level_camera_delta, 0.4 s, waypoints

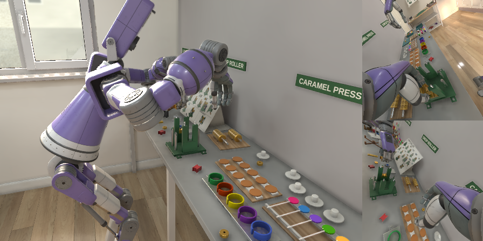R 139 271 908, 0 100 0, 49 0 87, 38, tips 15 20 124, 21 73 125, 4 73 126, -13 74 122. L -18 383 1251, -4 100 6, -54 -8 84, 20, tips 15 -28 124, 21 -63 126, 4 -63 125, -12 -60 122. Base. Camera 592, 0 35 94, 100 -1 0

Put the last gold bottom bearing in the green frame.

R500500500500500500500t500500500m500500500r500500500 L550492401499520500485t500484495i500510497m500504499r500502499 B500500500
